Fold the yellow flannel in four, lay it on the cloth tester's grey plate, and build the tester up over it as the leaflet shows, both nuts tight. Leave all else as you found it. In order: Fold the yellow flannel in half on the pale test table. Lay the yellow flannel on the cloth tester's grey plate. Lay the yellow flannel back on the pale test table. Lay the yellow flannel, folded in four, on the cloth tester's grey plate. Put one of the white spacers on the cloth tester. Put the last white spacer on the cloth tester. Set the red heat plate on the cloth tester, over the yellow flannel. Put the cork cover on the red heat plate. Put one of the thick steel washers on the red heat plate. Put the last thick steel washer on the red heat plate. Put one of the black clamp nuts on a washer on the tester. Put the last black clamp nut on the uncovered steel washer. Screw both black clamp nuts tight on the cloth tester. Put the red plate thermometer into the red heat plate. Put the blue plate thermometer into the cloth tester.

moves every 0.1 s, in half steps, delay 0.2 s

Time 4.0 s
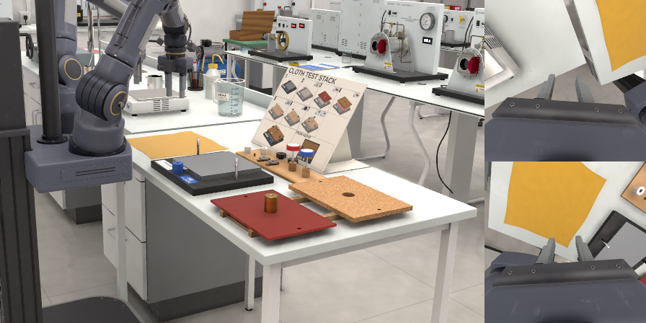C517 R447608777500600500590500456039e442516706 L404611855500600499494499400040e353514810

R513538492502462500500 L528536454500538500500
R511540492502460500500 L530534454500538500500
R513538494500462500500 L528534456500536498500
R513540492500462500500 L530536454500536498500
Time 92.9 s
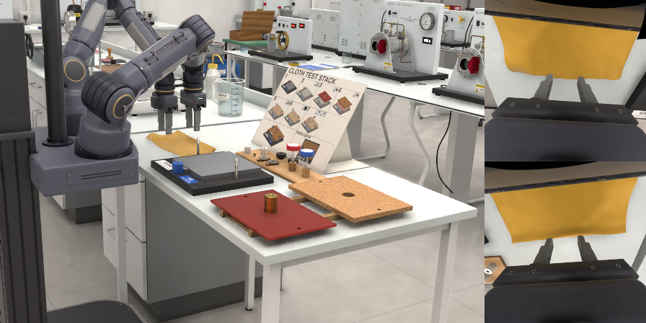C517 R459640802501600500449500586047e466552730 L436640789500600500551500414047e387526815

R497538492500498500500 L501538492500498500500e531524513
R499544492 L501544494e536526510
R501540494 L501540494e534522506
R499532494 L501532494502500498500e527518503
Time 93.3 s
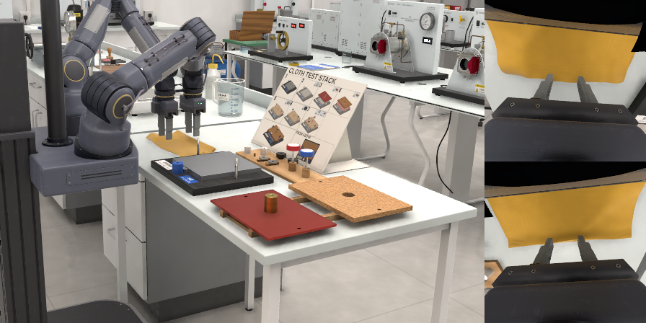C517 R459646801500600499448501585047e466553731 L437646788500600500552500415047e391529816

R499524496 L499524496
R500512498 L500510498
R500502498500498500500
hold
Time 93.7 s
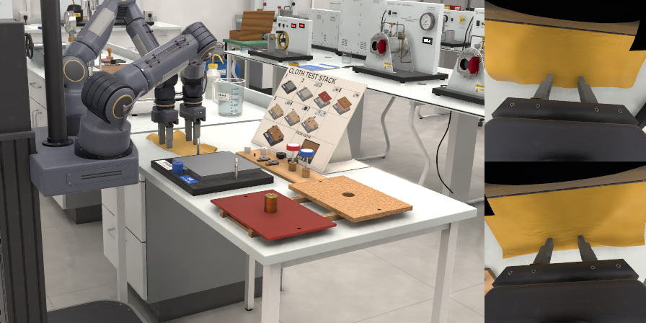C517 R459652801500600500448501585047e467557732 L437652787501600500552500415047e397533817

hold
R500504498500500500490 L500502498500500500490
R498504498500500500490 L500504498500500500490
R497504496500500500490 L498504498500500500490
L495504497500500500490
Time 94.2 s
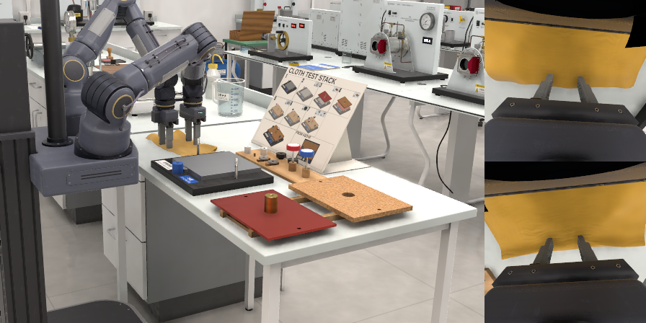C517 R459652801500600500448500585047e467557732 L437652787501600500552500415047e397533817

R495504495500500500490 L493504497500500500490
R495504493500500500490 L493504495498500502490
R495504495500500500490 L495504495498500502490
R497504496500500500490 L495504497
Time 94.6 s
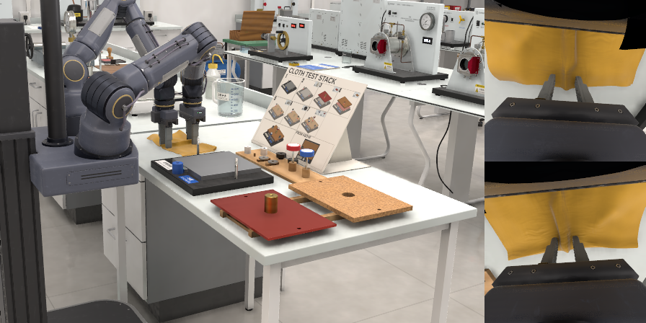C517 R458652801500600500448500585028e467557732 L437652787501600501552500415038e397533817

R500504498500500500491 L498504498500500500490
R499504496498500500491 L498504498500500500490
R499504496498500500494 L498504498500500500491
R498504498500500500494 L498502498500500500490
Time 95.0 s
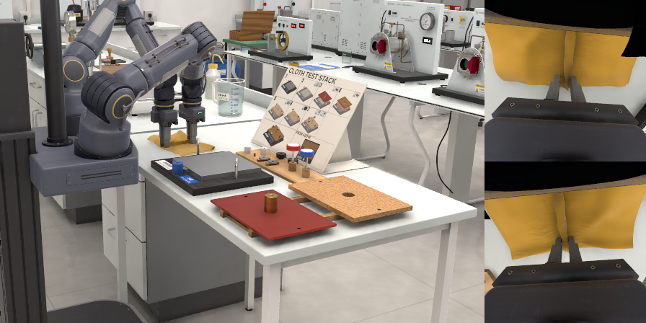C517 R458652800500600500448500585012e467557732 L437652787501600500552500415019e397533817

R500496498500500500495 L497494496500500500494
R499486496500500500495 L497486496500500500495
R498478498500500500495 L500480498
R498478498 L500478498
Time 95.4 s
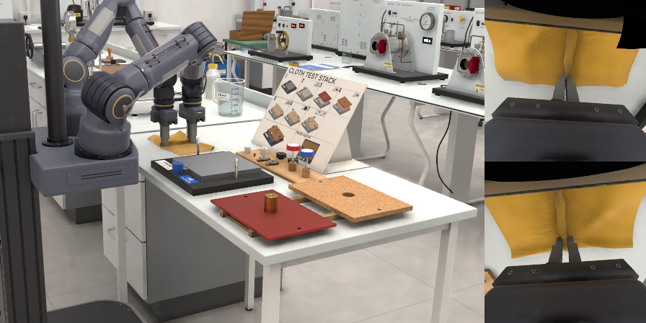C517 R458652800500600500448500585010e467557732 L436651787501600500552500415002e396532817

R500486498 L500486498
hold
hold
hold
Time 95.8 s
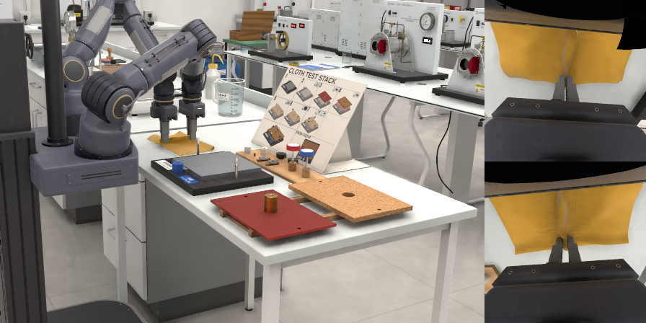C517 R458648800500600500448500585010e467555731 L436648787501600500552500415002e394530816

L500494498503500493500
L500488500510500486500
L502482502516500477500
L504478501519500470500
L502476500519500468500
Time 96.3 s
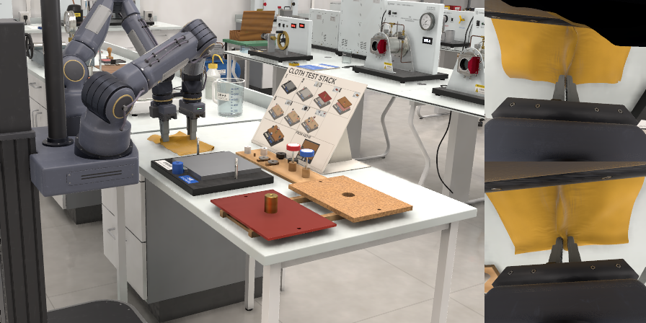C517 R458648800500600500448500585010e467555731 L436647787506600503552500415002e393528814

L502476500517500468500
L502480500514500475500
L502486498509500482500
L502492498504500491500
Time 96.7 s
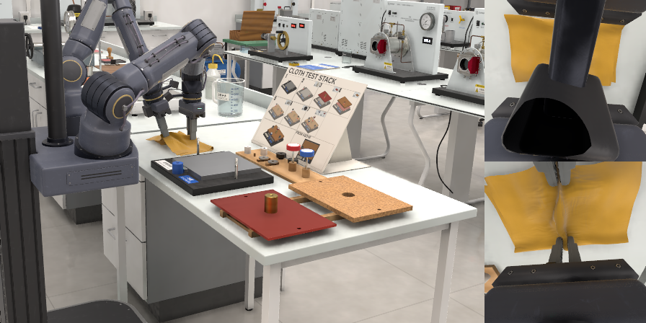C517 R458648800500600500448500585010e467555731 L437642788528595516552499414002e389521806

hold
hold
hold
R500498498499500504500 L497504496497500507500
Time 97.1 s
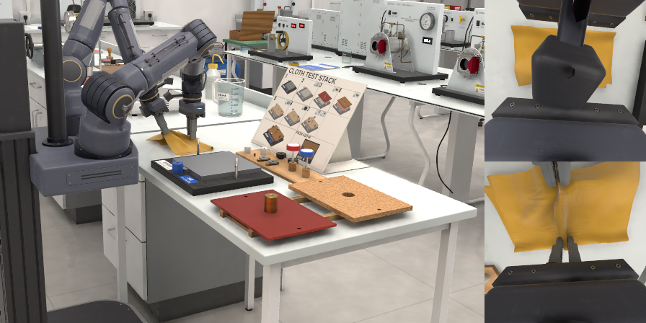C517 R458648800500600500448500585010e467555731 L438640788536591520552498414002e389520805

R500498498496500509500 L497508496493500516500
R500500498490500514500 L497514496486500523500
R498500498489500518500 L495516497483500530500
R498500498491500516500 L495518497481500532500
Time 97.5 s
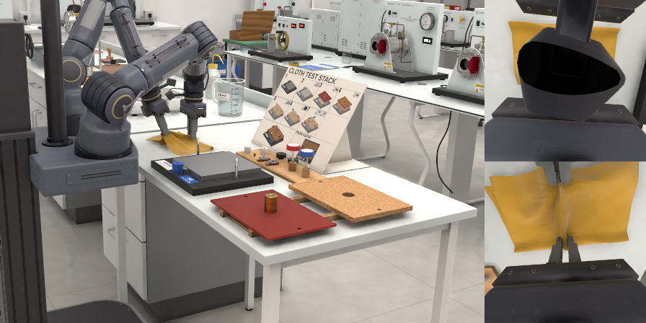C517 R458648800495600497448500585010e467556731 L437642788529594516552499415002e389520805

R500498498494500511500 L495516495481500532500
L493512493486500525500
L495508493489500518540
L499506494494500509540
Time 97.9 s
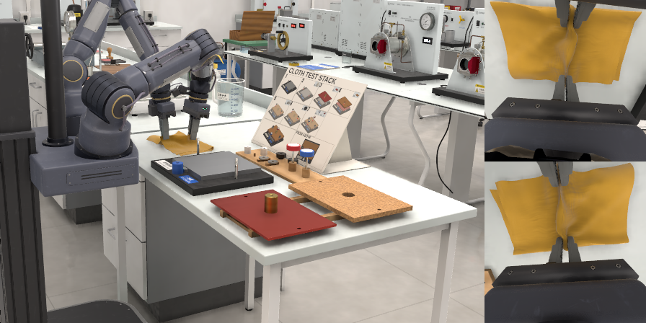C517 R458648800485598491448500585010e469562732 L437646787506600504552500415002e392524810

L500504498498500502540
L500500500500500500540
L500500498
L509504502
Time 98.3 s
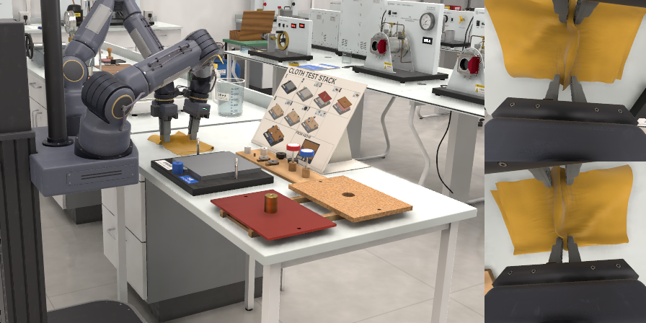C517 R458648800485598491448500585010e469562732 L436647787500600500552500415027e394528813

L515508505
L511514504
L504520501e518518509
L500520498e516516509
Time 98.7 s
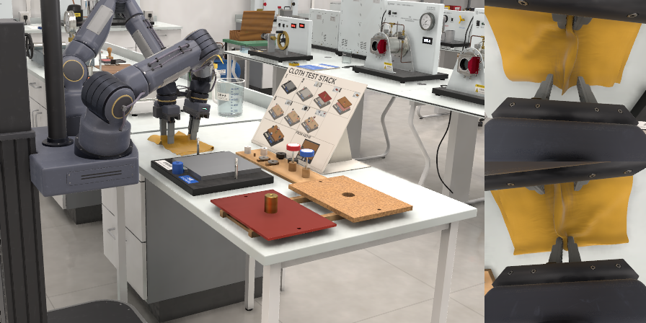C517 R458648800485598491448500585010e469562732 L439648788500600500552500415046e395529814

L500516498
hold
hold
hold
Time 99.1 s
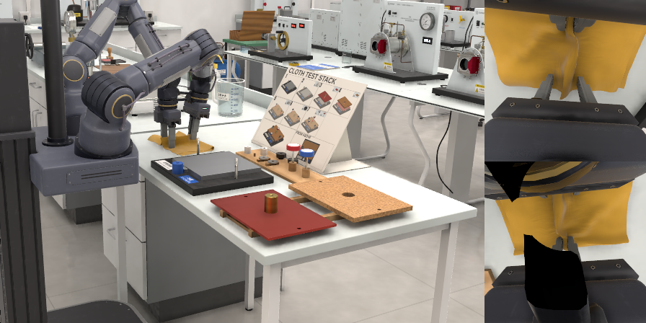C517 R458648800485598491448500585010e469562733 L439652788500600500552500415046e398532815

hold
R497498496 L497504496500500500490
L497504496500500500490
R497498496 L495504495500500500490
R495498497 L495504495500500500490
R495498495 L493504495500500500490
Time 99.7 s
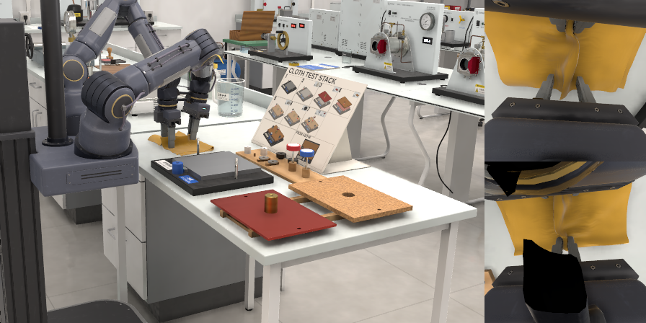C517 R458648800485598491448500585010e469561732 L439652788500600500552500415037e398532815

R495498495 L493504495500500500490
R495498497 L493504495500500500490
R495498497 L493504495500500500490
L493504495500500500490
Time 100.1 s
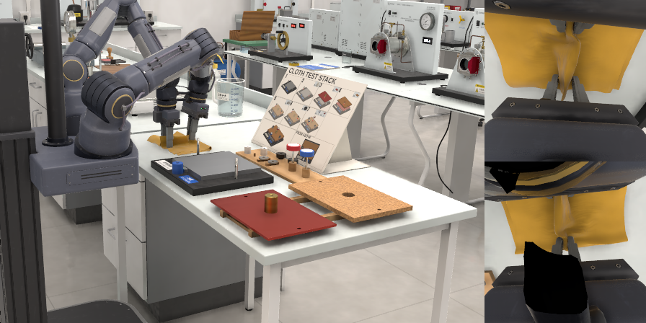C517 R457648800485598491448500585010e469561732 L438652788500600500552500415021e398531815

R497498496 L493504495500500500491
L495506497500500500494
hold
R498500498
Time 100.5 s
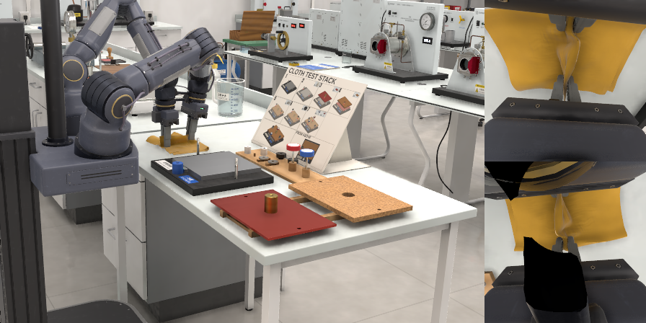C517 R456648799485598491448500585010e469561732 L437652787501600500552500415005e398531814

R498498498 L498504498
R500490498 L497496496
R500480498 L497486496500500500490
R498476498 L497480496
R497480496 L498480498
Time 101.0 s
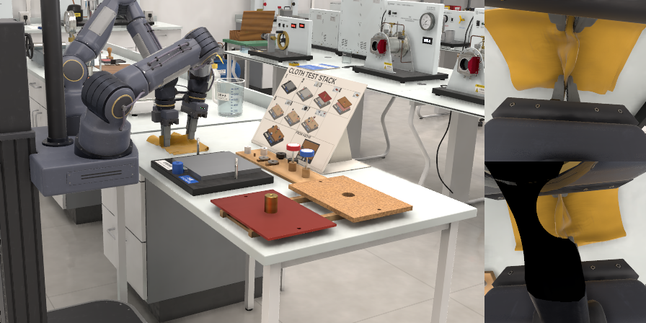C517 R456647799485598491448500585010e469560732 L437651787501600500552500415004e398531814

R499488496 L498488498
L500494498
hold
hold
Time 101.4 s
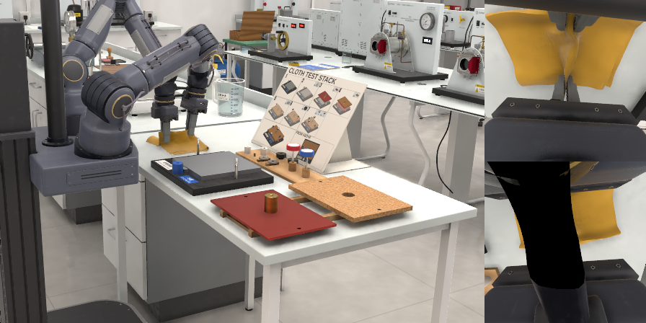C517 R456644799485598491448500585010e468558731 L437648787501600500552500415004e395529814

R500476498 L500476498
R500448498e500484490 L500448498
R498418498 L498420498
R500402498 L498404498
R497392496500502500500 L497392496500502502500
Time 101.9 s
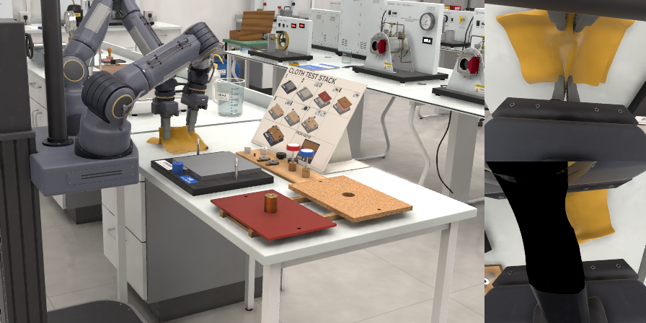C517 R456639799485598491448500585010e468556730 L437643787501600500552500415004e391526813

R495394493500506500500 L493394495500506502500
R490420481500518500500 L483420495500518500500
R485450472500530500500 L475452495500530500500
R484472468498536500500 L471472495500536502500
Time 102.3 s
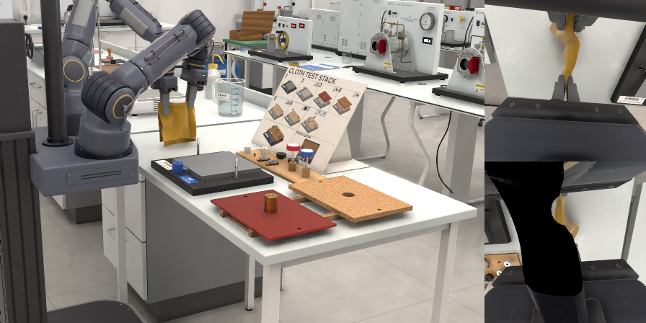C517 R456617799485599492449499586010e465546726 L436621787501600500550500414004e375517807

R482484467500538500500 L471484495500538502500
R482490467500538500500 L473490495500538500500e471496495
R480490467500538500500 L473490495500538500500
R478490468500536502500 L473490497500538500500
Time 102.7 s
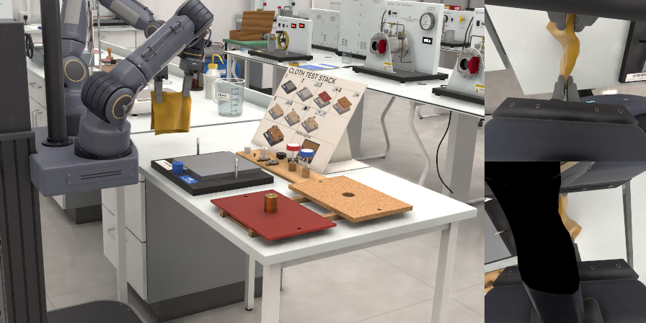C517 R452609793484599496473500596010e465538718 L431614786500600500527500404004e366514803

R480488467500536500500 L475490497500538500500
R480488467500538500500 L479490496500536500500
R478488468500538500500 L479490498500538500500
R475490466500536500500 L479490498500538500500
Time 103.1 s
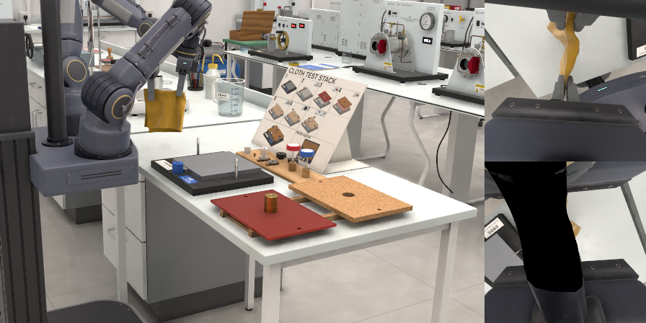C517 R448607786483599500500500600010e464531710 L425612786501600500499500400004e359513801

R474490468500536500500 L479490498500538502500
R472490469500538500500 L481490497500538502500
R474490468500538502500 L483490497500536500500
R472488469500538502500 L483490495500536500500
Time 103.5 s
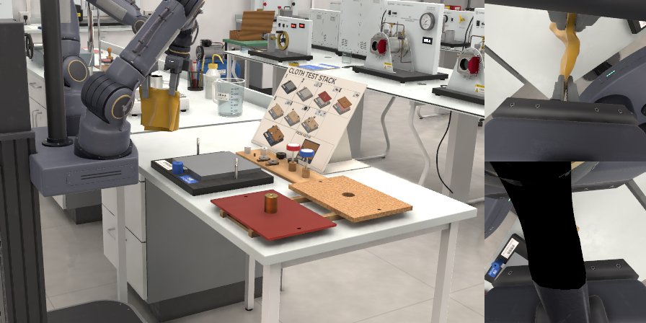C517 R443605780484599505528499596010e460524702 L421610786500600500471500404004e354511797

R470488469498536500500 L485488495500538500500
R470490469498536500500 L485488495500538500500
R470490471500536500500 L485490495500538500500
R466488470500536500500 L486490492500538500500
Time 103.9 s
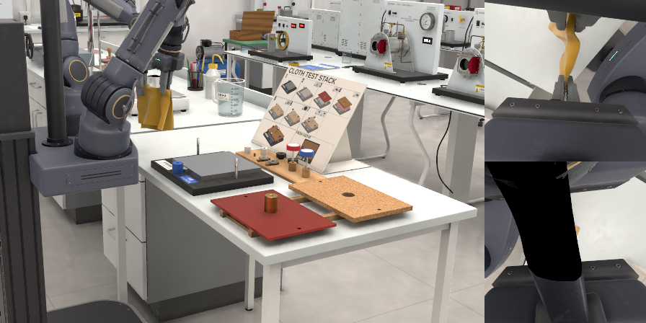C517 R437603773485598510554500584010e454518695 L417608785500600500446500416004e350510792

R466488472500536500500 L486490492500536500500
R466490472500536500500 L486488492500536500500
R464490472500536500500 L486488490500536500500
R472490479500528500500 L490490492500528500500
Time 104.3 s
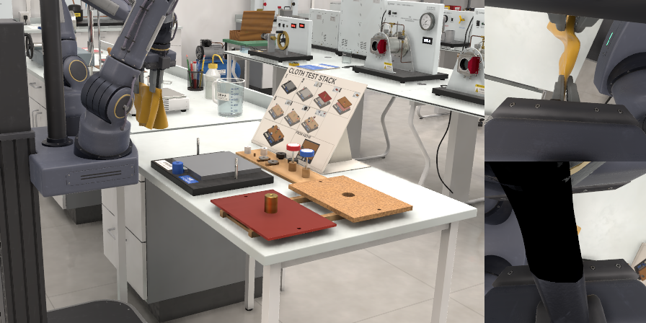C517 R430601767489598513575500566010e447513688 L415606784500600500425500434004e346509788

R481492485500520500500 L493494493502520500500
R490496492 L497496496500510500500
hold
R498500498 L500500498500500500500
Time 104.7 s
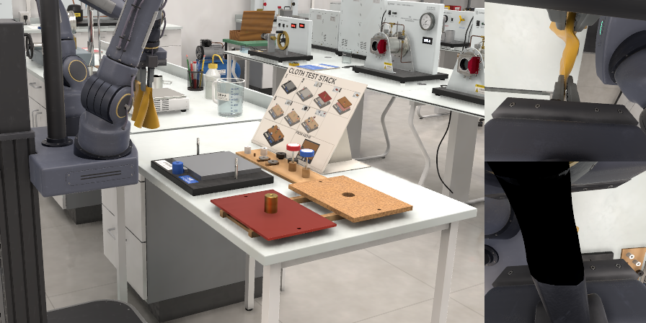C517 R424599763492598515587500549010e442510684 L413604783500600500413500451004e344509784

hold
R498500498500500500500
hold
R500498498
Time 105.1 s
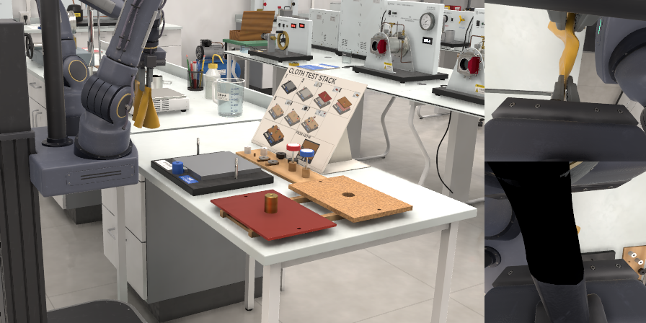C517 R424599763492598515588500548010e442510683 L413604783500600500412500452004e343509784

hold
hold
hold
hold
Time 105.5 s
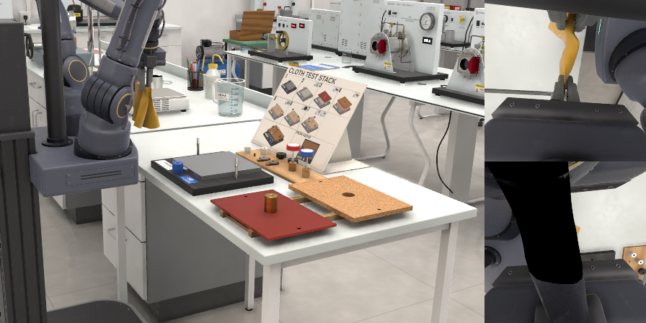C517 R424599763492598515588500548010e442510683 L413604783500600500412500452004e343509784

hold
hold
hold
hold
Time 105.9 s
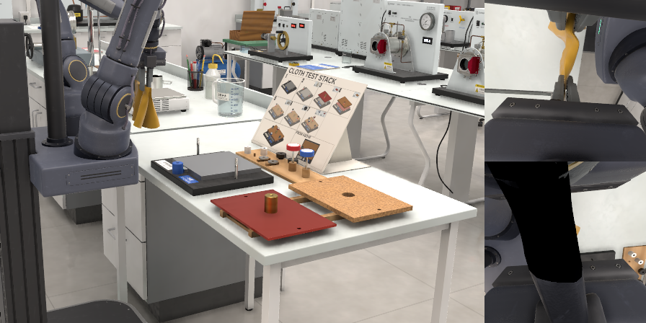C517 R424599763492598515588500548010e442510683 L413604783500600500412500452004e343509784

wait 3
B500495500
B500485500
B500474500
B500463500
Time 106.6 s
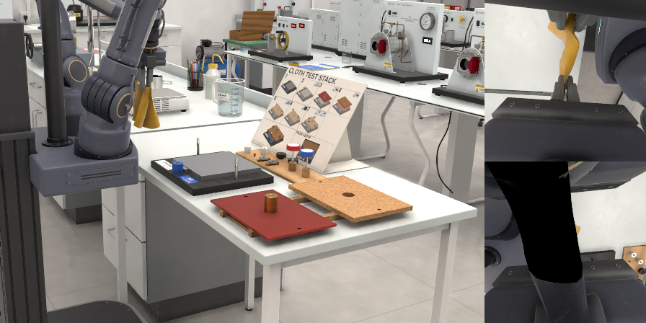C517 R424599762492599515588500548010e442510683 L413604782500600499412500452004e344509784

B500453500
B500445500
B500440499
B500437499
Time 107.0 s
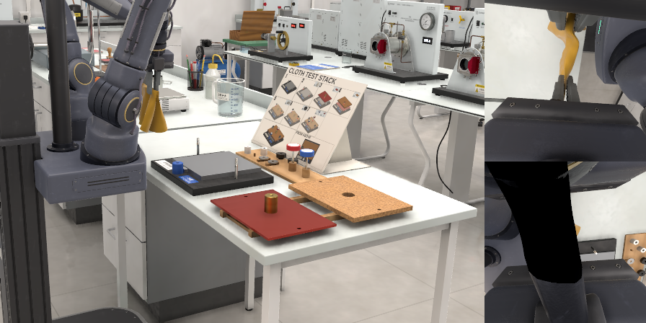C517 R433599747492599515588500548010e449510669 L422604767500600500412500452004e351509771

B500434500
B500433500
B499436500
B500438500
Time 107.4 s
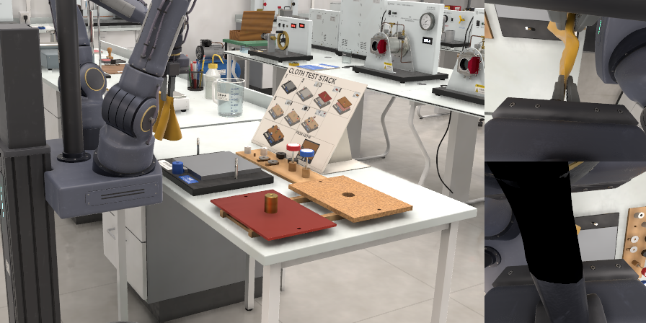C517 R447599722492598515588500548010e463510646 L436604742500600500412500452004e365509747

B500447500
B500453499
B500463499
B500472500
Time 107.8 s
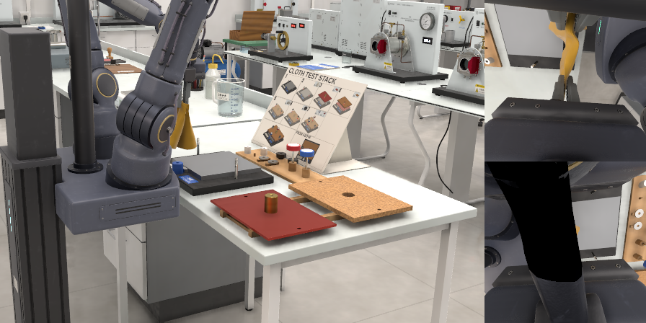C517 R460599700492598516588500548010e476510623 L448604720500600500412500452004e378509724

B500483500
hold
hold
B500500500
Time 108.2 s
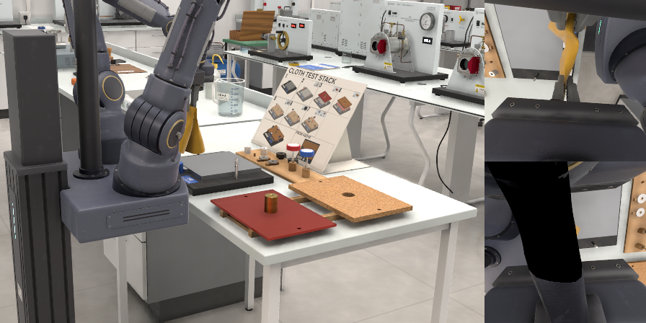C517 R465599691492598516588500548010e482510612 L454604711500600500412500452004e384509713

hold
hold
hold
hold
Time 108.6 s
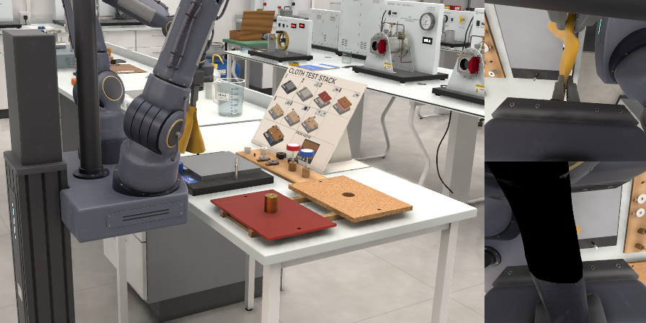C517 R465599691492598515588500548010e482510612 L453604711500600500412500452004e384509713

hold
R493524497497500507500 L493524495497500507500
R489550496494500511500 L487550494494500511500
R494570501489500518500 L490568502489500518500
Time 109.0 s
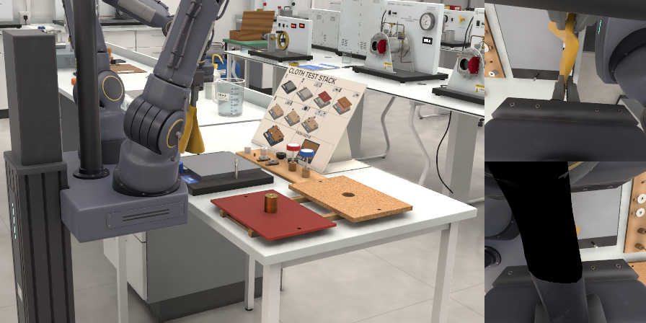C517 R464600691492598515588500548010e482510612 L453604711499600500412499452004e384509713

R506570509488500523500 L501570508488500521500
R537552526488500523500 L535552522488500523500
R566528539488498521500 L563528535488500521500
R579524542488496521500 L572522539488496521500
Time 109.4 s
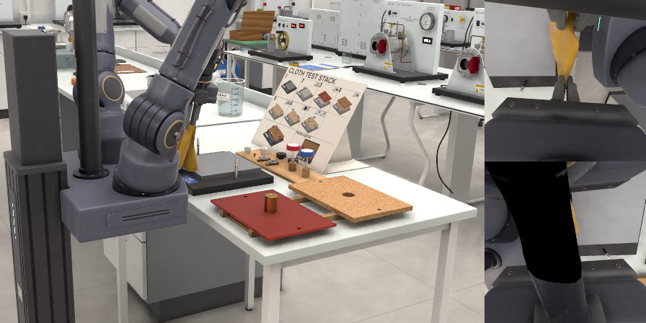C517 R465614693477597507587517547010e489515621 L453619712485599491413483453004e398512729

R579534542488494521500 L568530540488494521500
R570548540488490521500 L563540535488490521500
R566558537485488519500 L561548531488488521500
R561566535487486519500 L556552528487486519500
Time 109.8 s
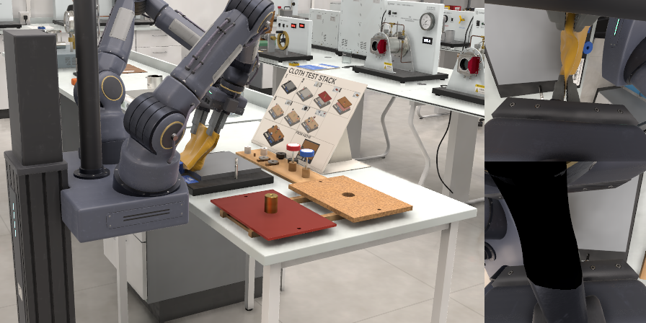C517 R482621702462592497581535548010e503528633 L468625721470594481419465453004e419526746

R559568534487486517500 L554552527487486517500
R548556528490488514500 L545544522490488514500
R534542520494492509524 L534532516492490512530
R518516511497496505500 L518512507
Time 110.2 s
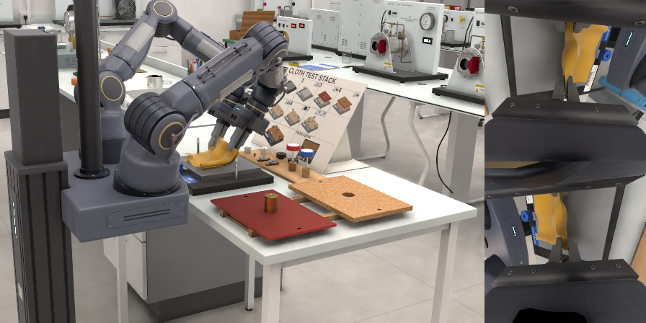C517 R495635710450585483569551551010e513549648 L481636727460586469431449449004e436542754

R507498505 L509498502
L502492500
R502494500 L502494500
R513488506 L511488506
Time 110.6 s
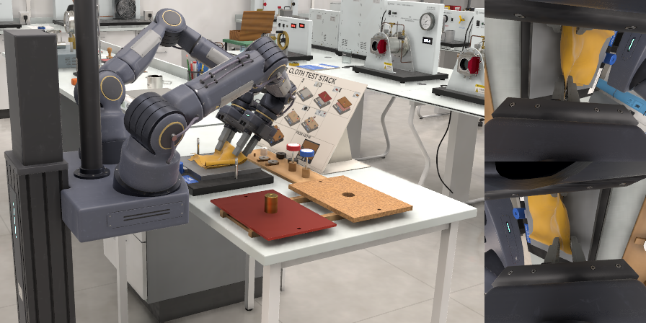C517 R499638712447583479566555552028e514559654 L485639729458584465434445449011e442549756

R525478512 L525478512
R532472517 L531472515
R532470517504502497500 L534470516502500498500
R527468513508504488500 L532468517508506490500
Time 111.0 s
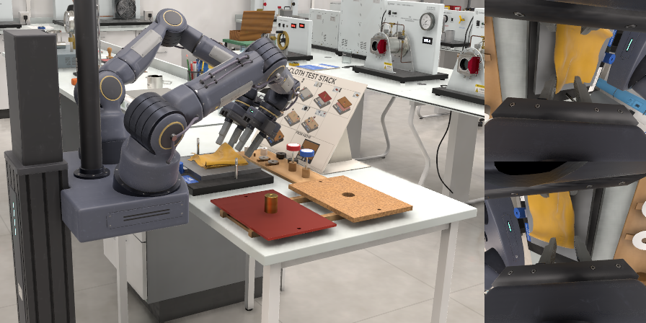C517 R503635714448583479566555552034e513559655 L488635731458584465434445449034e443549755

R525464512513508481500 L530464517513510481500
R518464507516512477500 L525464516516512477500
R518462507520514474500 L527462515520514474500e478468490
R518462507520514474500 L527462513519514472500
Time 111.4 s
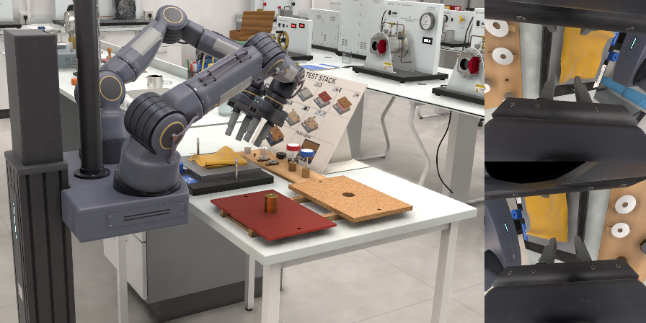C517 R509628718455588487573545552034e512556654 L495629736464589472427455449034e444546753

R518464507518514474500 L525466514518512474500
R513472506514510479500 L520472510515510481500
R507482505510506488500 L513480506510506486500
R504490501505504493500 L507490503505504493500
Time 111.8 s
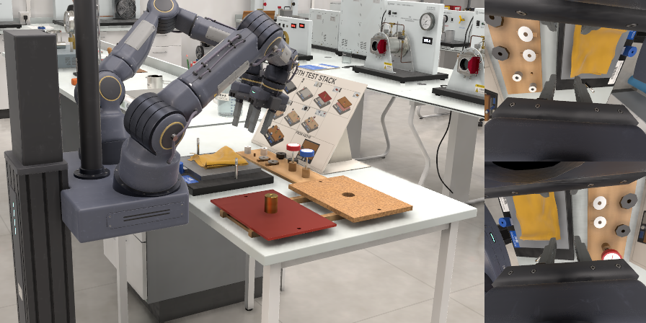C517 R513621720473596504585522548034e509542646 L501621739480597488415477452034e439539750

hold
L500498498500500500500
hold
R501498494500500500540 L498498498500498500500
